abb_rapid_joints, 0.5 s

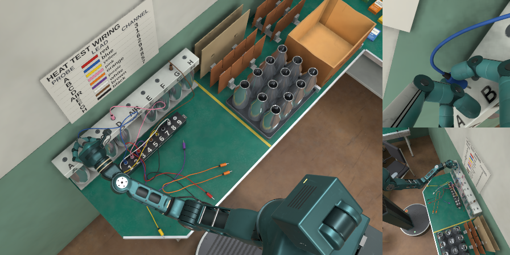R joints -12 35 72 90 23 87, 792 51 283, 90 -15 -40, -38 14 -91, 21, tips 0 29 104, 13 8 135, -11 6 135. Torso joints 649. Base. Camera 204 224 1505, 21 -33 -92, -84 -54 1
MoveAbsJ [-11.5,35.4,72.3,90.1,23.2,87.1], vmax, fine, tool0;
g_MoveTo 21.4;
Set_thumb [0.0,29.1,103.7];
Set_index [13.3,7.7,134.7];
Set_middle [-10.8,6.2,135.1];
Set_torso [648.8];
Set_base [0.0,0.0,0.0];

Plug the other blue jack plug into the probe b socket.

MoveAbsJ [-10.8,37.0,66.5,80.2,22.8,98.0], vmax, fine, tool0;
g_MoveTo 6.6;
Set_thumb [0.0,29.2,104.4];
Set_index [5.4,2.6,129.0];
Set_middle [-1.8,0.6,127.8];
